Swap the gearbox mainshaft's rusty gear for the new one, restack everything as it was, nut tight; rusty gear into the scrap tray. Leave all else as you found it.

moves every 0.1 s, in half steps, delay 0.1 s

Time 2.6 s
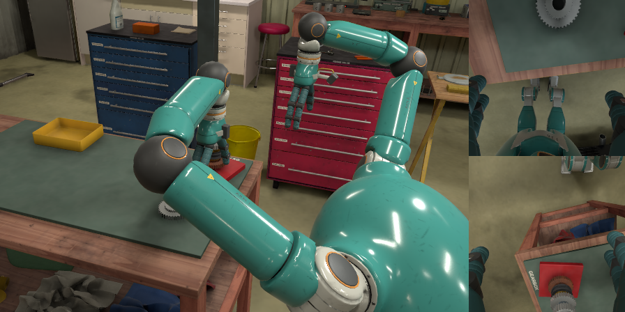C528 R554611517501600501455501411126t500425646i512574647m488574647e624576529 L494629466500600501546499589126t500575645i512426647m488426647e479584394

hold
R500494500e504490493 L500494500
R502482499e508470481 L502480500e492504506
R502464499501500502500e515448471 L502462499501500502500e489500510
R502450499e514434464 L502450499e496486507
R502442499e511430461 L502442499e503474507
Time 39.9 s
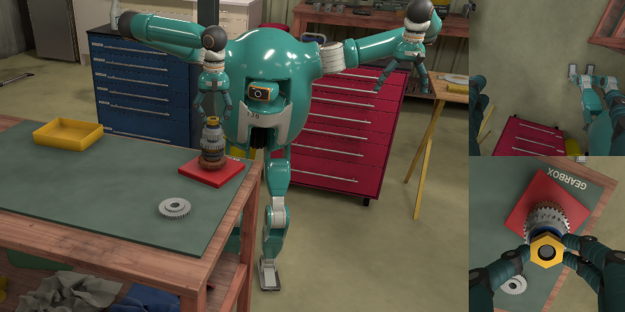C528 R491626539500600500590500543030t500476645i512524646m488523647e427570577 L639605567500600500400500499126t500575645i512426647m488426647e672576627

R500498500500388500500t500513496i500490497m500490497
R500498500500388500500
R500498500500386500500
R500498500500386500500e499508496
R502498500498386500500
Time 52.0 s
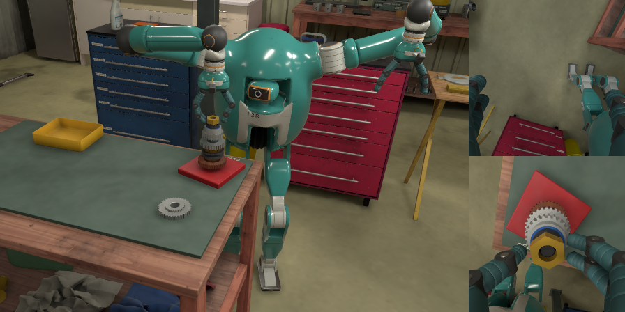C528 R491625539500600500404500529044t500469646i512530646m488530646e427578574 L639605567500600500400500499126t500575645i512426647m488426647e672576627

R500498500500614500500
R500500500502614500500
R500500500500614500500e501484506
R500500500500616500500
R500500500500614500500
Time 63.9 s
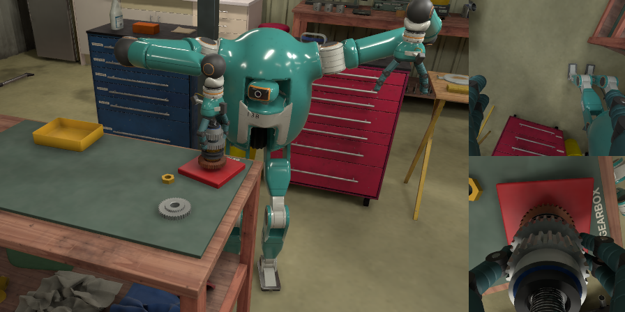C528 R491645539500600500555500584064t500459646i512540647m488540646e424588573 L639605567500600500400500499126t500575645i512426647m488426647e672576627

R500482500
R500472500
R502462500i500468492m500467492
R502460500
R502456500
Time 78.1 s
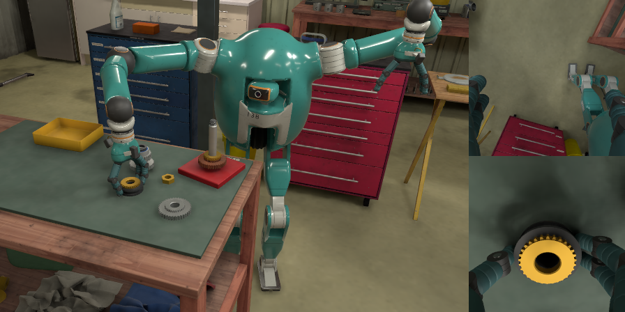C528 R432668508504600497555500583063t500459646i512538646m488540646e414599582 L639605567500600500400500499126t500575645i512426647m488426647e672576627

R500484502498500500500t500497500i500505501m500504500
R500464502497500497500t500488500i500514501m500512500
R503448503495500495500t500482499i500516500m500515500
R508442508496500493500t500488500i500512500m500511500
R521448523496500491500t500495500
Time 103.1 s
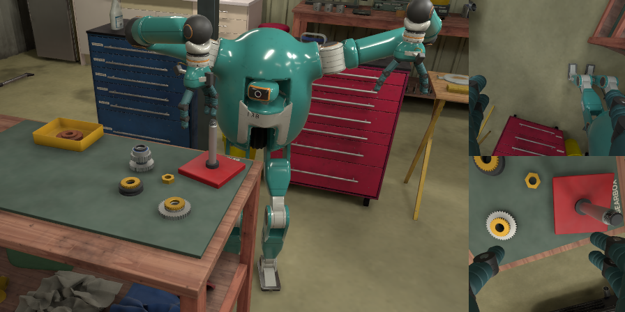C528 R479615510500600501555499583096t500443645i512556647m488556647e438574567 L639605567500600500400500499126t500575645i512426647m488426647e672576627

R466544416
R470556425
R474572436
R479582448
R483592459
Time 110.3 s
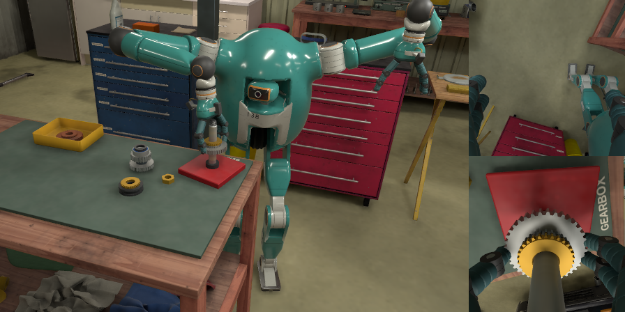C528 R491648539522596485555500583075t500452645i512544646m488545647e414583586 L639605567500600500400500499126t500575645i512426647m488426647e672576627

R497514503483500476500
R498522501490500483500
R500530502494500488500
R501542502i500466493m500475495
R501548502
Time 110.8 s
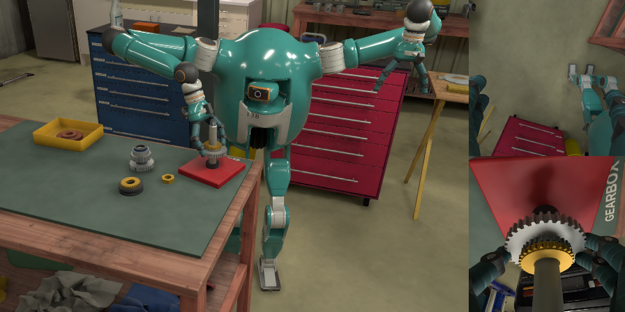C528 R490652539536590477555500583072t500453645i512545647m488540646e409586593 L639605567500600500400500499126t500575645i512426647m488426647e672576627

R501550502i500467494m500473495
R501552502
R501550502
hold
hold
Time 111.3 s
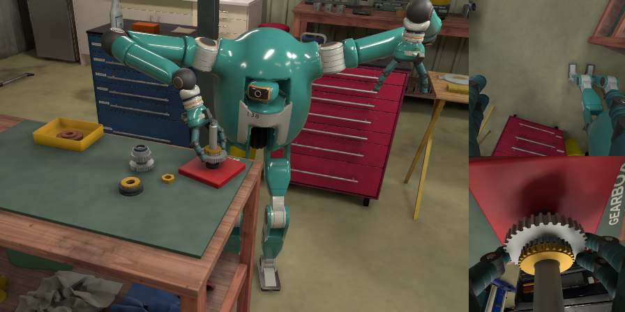C528 R491655539538589476555499583072t500453645i512545646m488540645e408587593 L639605567500600500400500499126t500575645i512426647m488426647e672576627

hold
R501522502t500532494i500475496m500479497
R502508500t500511500i500491500m500493500
R502492500t500499500i500501500m500501500
R501478502t500498500i500501500m500502499
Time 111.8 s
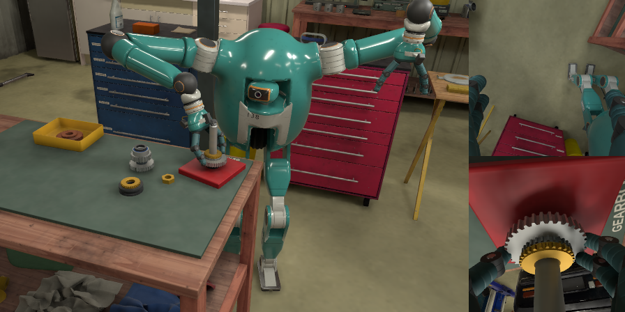C528 R491658539536591478555499583073t500453645i512546647m488540646e409588592 L639605567500600500400500499126t500575645i512426647m488426647e672577627

R492474508t500497500i500502500m500504500
R476478515501500502500t500494500i500505500m500510500
R460472523503500505500t500497500i500504500m500509501
R448466531504500507500
R445470524506500510500
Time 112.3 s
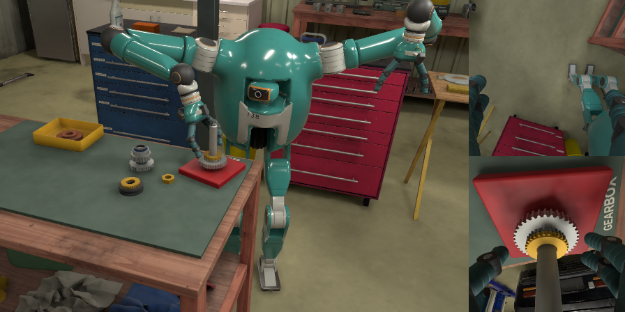C528 R483649545533592478555500583085t500448645i512550647m488550646e405583602 L639605567500600500400500499126t500575645i512426647m488426647e672576627

R443478507508500510500
R435492479509500512500
R426502456509500514500e504496493
R424510439509500514500
R424514431509500514500
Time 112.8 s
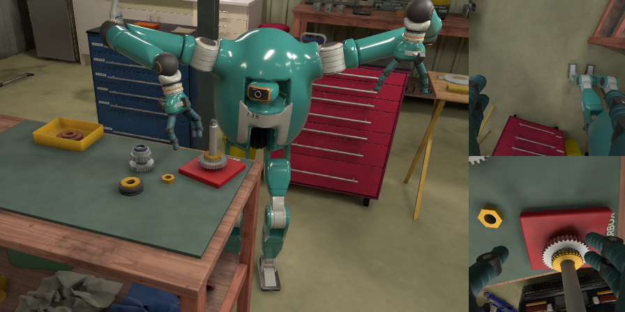C528 R464647538522596485555500583085t500448645i512550647m488550646e405582604 L639605567500600500400500499126t500575645i512426647m488426647e672576627

R423518427511500515500
R425518425509500514500
R425520425509500516500
R425522427509502516500
R429526432507502516500
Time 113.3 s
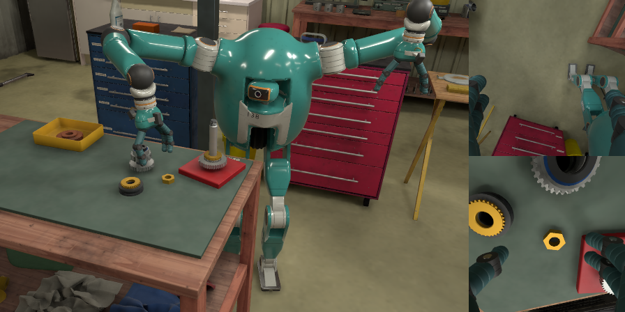C528 R445651520511599494555499584085t500448645i512550647m488550646e411587590 L639605567500600500400500499126t500575645i512426647m488426647e672576627

R440532441507500516500
R459534458505500513500
R479534477504500509500e519512472
R492520492e509502488
R499506498
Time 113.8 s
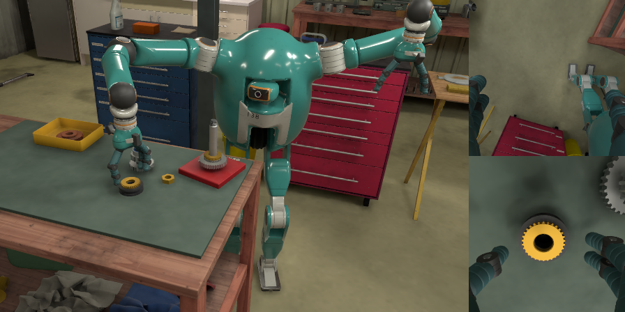C528 R433659509501600501555499583085t500448645i512550647m488550646e417591580 L639605567500600500400500499126t500575645i512426647m488426647e672576627

hold
hold
hold
hold
R500508500t500508500i500495500m500494500
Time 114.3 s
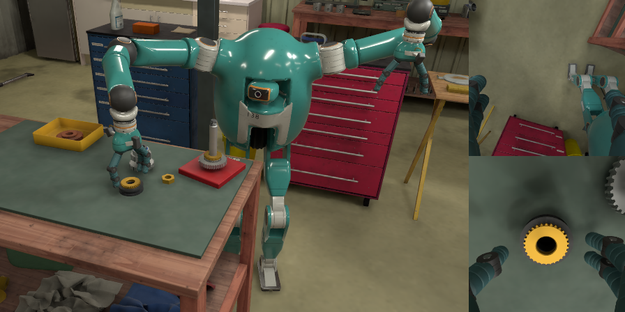C528 R433659508500600500555500583085t500448645i512550647m488550646e417591580 L639605567500600500400500499126t500575645i512426647m488426647e672576627

R500518498
R502524499m500494500
R502526499t500501500i500495500m500494500
R502524500i500495500m500494500
R500522500t500501500i500495500m500495500
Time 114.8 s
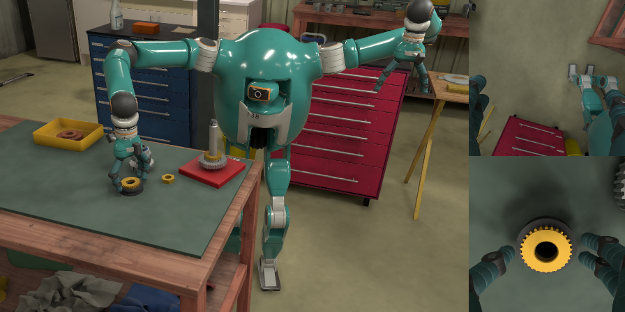C528 R433666508500600500555500583070t500455645i512542647m488541646e417593579 L639605567500600500400500499126t500575645i512426647m488426647e672576627

R500516500t500505500i500495500m500495500
R500510500i500495500m500495500
Rt500500501i500495500m500500501
R500502500t500499500i500495500m500501500
Rt500504500i500498500m500497500
Rt500512499i500493499m500492499
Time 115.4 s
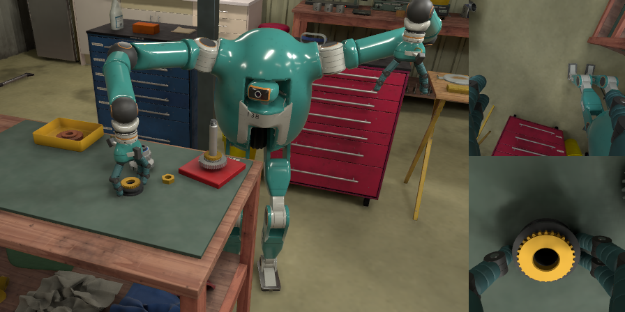C528 R433668508500600500555500583062t500459646i512537647m488538646e417594579 L639605567500600500400500499126t500575645i512426647m488426647e672576627

Rt500518497i500488498m500487498
R500498498t500519497i500485498m500486498
R502488500t500519497i500484498m500484498
R502472500
R500446500i500485497
R502422500
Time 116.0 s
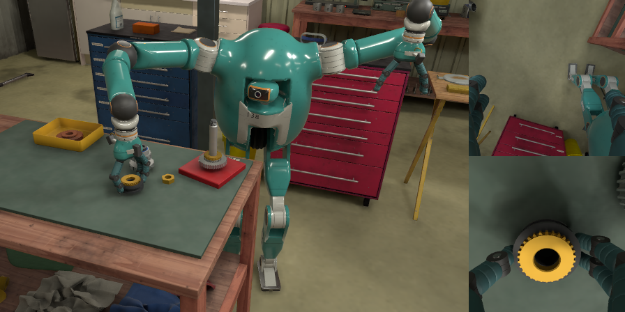C528 R433662508500600500555500583060t500460645i512536647m488537647e417592580 L639605567500600500400500499126t500575645i512426647m488426647e672576627

R507402504
R517392508
R527392515
R539398519
R553410529e507460506
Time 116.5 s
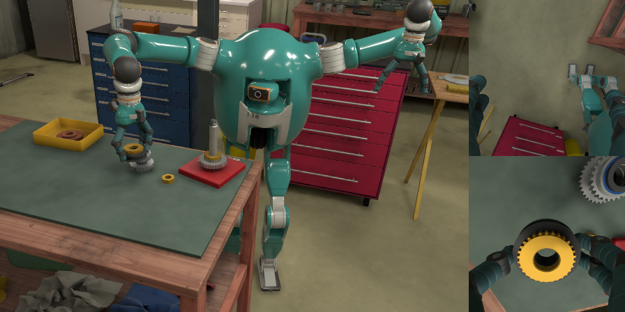C528 R439635511500600500555500583059t500460645i512536647m488537647e417582582 L639605567500600500400500499126t500575645i512426647m488426647e672576627

R568422536e507464506
R579438541e511472505
R588452545e510476500
R591468550e511480496
R595478551e517482490
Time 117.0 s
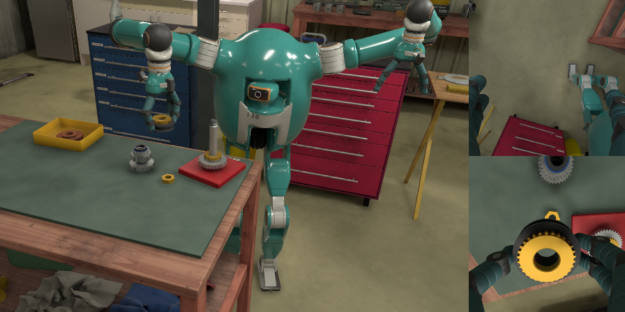C528 R461620523500600500555500583059t500460645i512536647m488537647e419575583 L639605567500600500400500499126t500575645i512426647m488426647e672576627

R597490551e518488486
R595500551e521490482
R592498548e527484480
R580500543
R560504534
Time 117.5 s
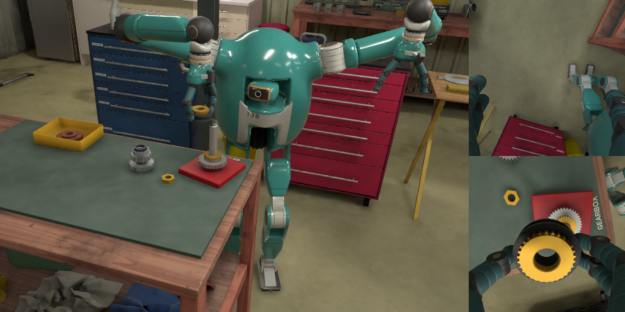C528 R486620536499600500555501583059t500460645i512536647m488537647e426571578 L639605567500600500400500499126t500575645i512426647m488426647e672576627

R540498522
R520498511
R505498503
hold
hold
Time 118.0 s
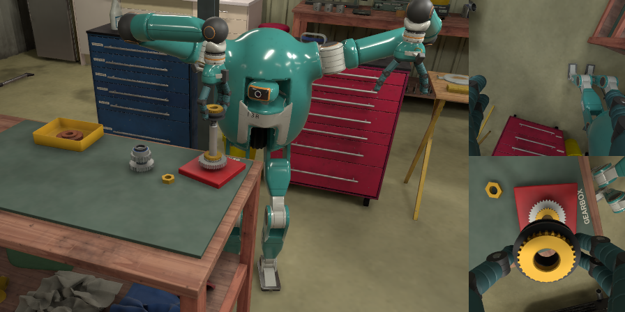C528 R491620539500600500555500583059t500460645i512536647m488537647e428571576 L639605567500600500400500499126t500575645i512426647m488426647e672576627

R500508502
R500520502
R500528502
R500528502
R500528500
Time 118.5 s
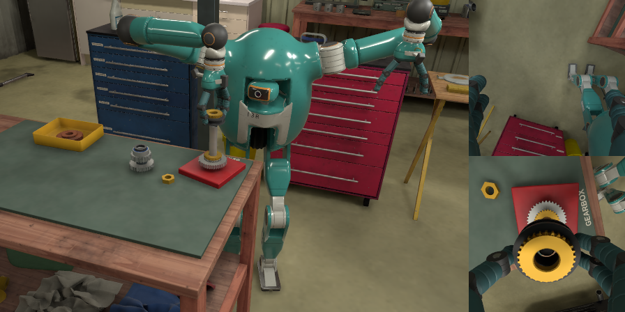C528 R491626539500600500555500583059t500460645i512536647m488537647e427573576 L639605567500600500400500499126t500575645i512426647m488426647e672576627

R500528500
R500528500
R500534500
R500542502
R500552502
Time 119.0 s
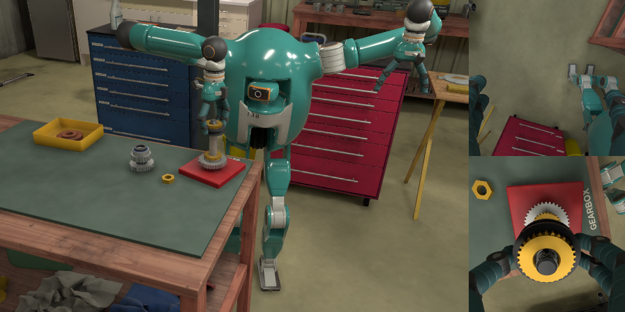C528 R491635539500600500555500583059t500460645i512536647m488537647e426577575 L639605567500600500400500499126t500575645i512426647m488426647e672576627

R500556502
R500554500e499516494
R500544500e499512496
R500532502e499510498
R498516501
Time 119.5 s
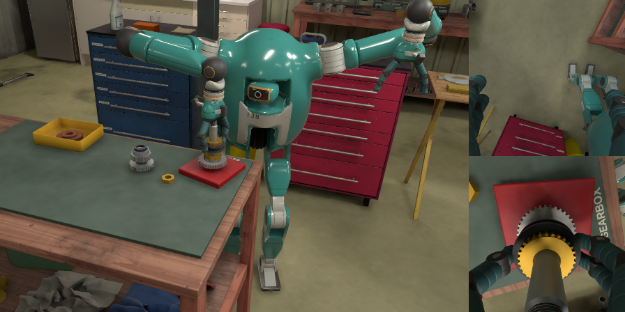C528 R491648539500600500555500583059t500460645i512536647m488537647e426581574 L639605567500600500400500499126t500575645i512426647m488426647e672576627

hold
hold
R500504500502500500500
hold
hold
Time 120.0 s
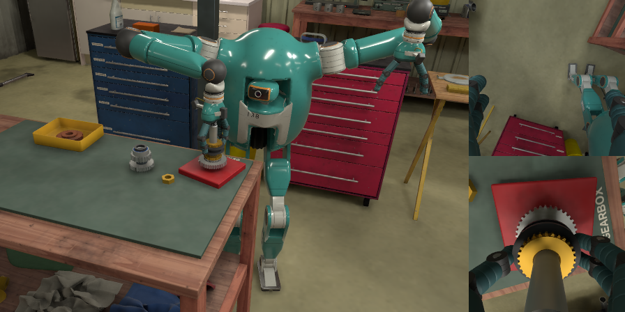C528 R491648539500600500555500583062t500459646i512537647m488538647e426581573 L639605567500600500400500499126t500575645i512426647m488426647e672576627

Rt500514498i500489498m500489498
Rt500505500i500496500m500496500
R500500500t500499500i500501500m500501500
R498498501t500498500i500502500m500502500
R489486504t500497500i500503500m500503500
R477472509t500496500i500504500m500504500
R452458513t500489500i500514500m500512500
R427454516i500514500m500514499
R410456516i500510500m500510500
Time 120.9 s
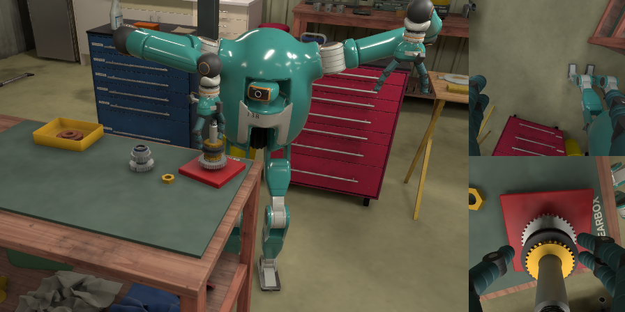C528 R481641542500600500555500583084t500449646i512549647m488550647e419579582 L639605567500600500400500499126t500575645i512426647m488426647e672576627

R402464514m500503500
R399474509m500499500
R399486503
R397504494
R396524490
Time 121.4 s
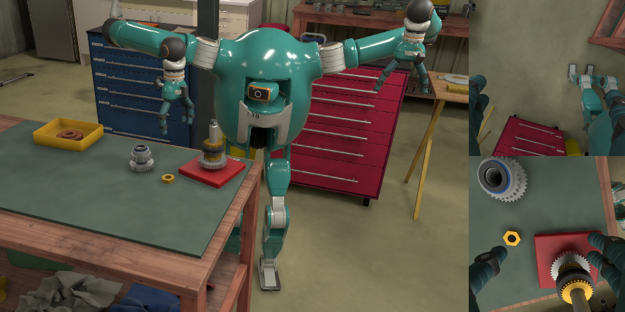C528 R456635544501600500555500583089t500446646i512553647m488553647e407579601 L639605567500600500400500499126t500575645i512426647m488426647e672576627

R404538488
R415546486
R445546491
R472540496
R488524497
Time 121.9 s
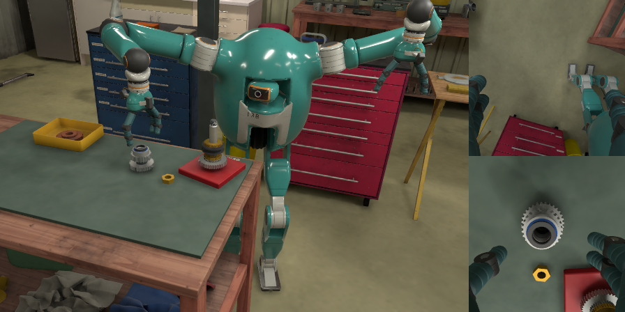C528 R435646541500600501555499583089t500446646i512553647m488553647e404582608 L639605567500600500400500499126t500575645i512426647m488426647e672576627

hold
hold
hold
R502514500t500505500i500496500m500495500
R502530500
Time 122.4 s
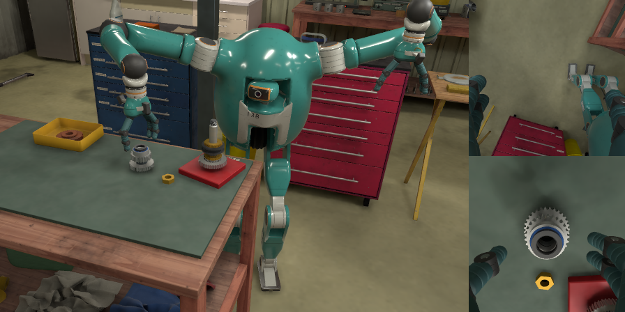C528 R435650541500600500555500583085t500448646i512551647m488551647e404582608 L639605567500600500400500499126t500575645i512426647m488426647e672576627

R502542500m500495500
R502548499t500502500i500496500m500495500e501502494
R502550500i500496500m500495500
R500546498t500502500i500496500m500495500
R500542500t500503500i500496500m500495500
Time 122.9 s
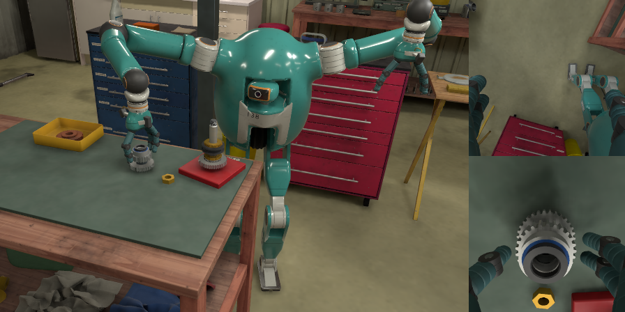C528 R435661541500600500555500583077t500452645i512546647m488544647e404584605 L639605567500600500400500499126t500575645i512426647m488426647e672576627

R500538500t500503500i500496500m500495500
R500526500t500503500i500495500m500495500
R500514500t500503500i500495500m500495500
R500506500t500505500i500495500m500499500
Rt500499500i500495500
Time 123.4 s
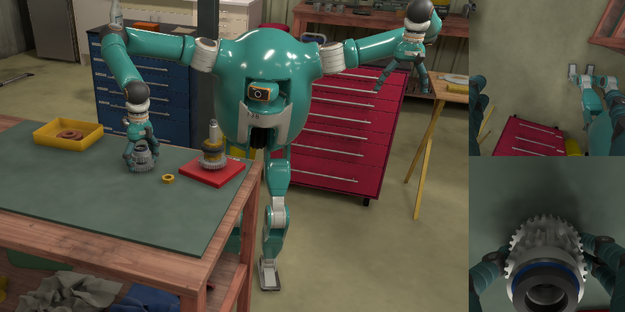C528 R435667541500600500555500583068t500455645i512540647m488540647e404585604 L639605567500600500400500499126t500575645i512426647m488426647e672576627

Rt500507499i500495499m500494499
R500500500t500522496i500484497m500483497
R498490500t500536491i500474494m500472494
R500474500t500540489i500471493m500470493
R500448498t500540488i500469492m500468492
R504422499t500540488
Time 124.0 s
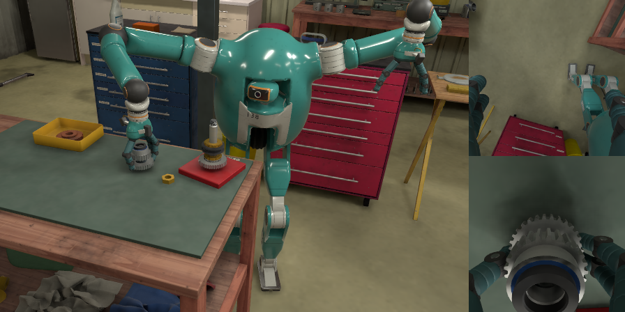C528 R435661541500600500555500583063t500458645i512539646m488538646e404584605 L639605567500600500400500499126t500575645i512426647m488426647e672576627

R508398500i500468492
R515386499
R523388497500502502500
R533396497
R546408498500500500500
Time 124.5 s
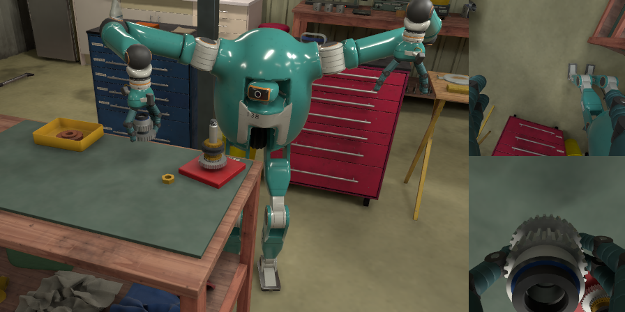C528 R441633541499600500556500583063t500458645i512539646m488538646e405580606 L639605567500600500400500499126t500575645i512426647m488426647e672576627

R556420499e516478475
R566434499e523476464
R577446497e527480455
R589460496e530484450
R597472498e538484443
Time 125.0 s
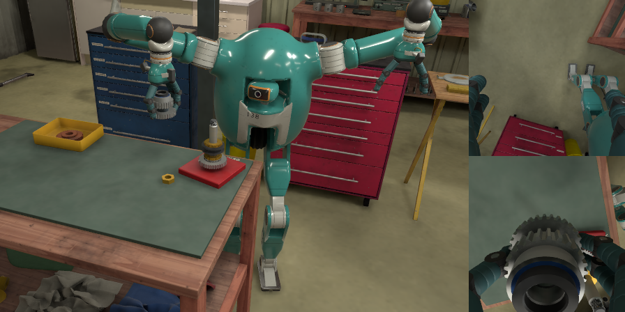C528 R461619540500600500556500583063t500458645i512539646m488538646e411574596 L639605567500600500400500499126t500575645i512426647m488426647e672576627

R605486498e543484440
R607492498e552484436
R599498498e550488442
R587502498e551492446
R566498497e537494463
